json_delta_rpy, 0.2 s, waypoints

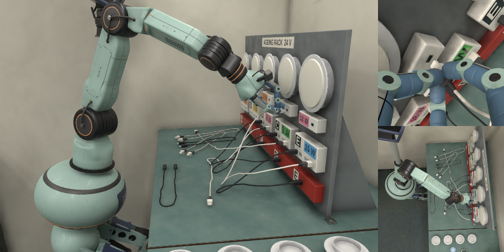R 563 -220 1043, 74 0 -67, -67 -1 -74, 4, tips 0 -5 141, 12 3 144, -12 3 144. Base. Camera 247 -1053 1252, 6 96 -29, 100 -7 -4

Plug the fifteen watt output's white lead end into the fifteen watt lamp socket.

{"arm": {"position": {"x": 0.8, "y": -0.9, "z": -0.1}, "rotation": {"roll": 0.3, "pitch": -2.8, "yaw": 0.0}, "grip": 0.00, "thumb": {"thumb_x": 0.0, "thumb_y": 4.6, "thumb_z": -2.7}, "index": {"index_x": -18.1, "index_y": -5.9, "index_z": -10.4}, "middle": {"middle_x": 18.9, "middle_y": -5.2, "middle_z": -11.0}}, "base": {"forward": 0.0, "left": -0.2, "turn_left": 0.0}}
